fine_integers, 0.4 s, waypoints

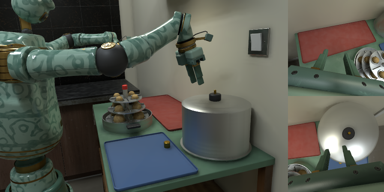R 675 -276 248, 30 1 -95, 8 -100 1, 36. L 569 296 267, 57 -30 -77, -48 -88 -1, 44. Base. Camera 279 -996 399, 25 94 -24, 96 -27 -6
67496,-27644,24794,31026,1249,4764,3596,56896,29642,26737,27266,-7005,9889,4449,0,0,0

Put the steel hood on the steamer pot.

70599,-32326,24383,30906,0,5571,3596,56898,29652,26729,27265,-7005,9885,4449,11,5,-5
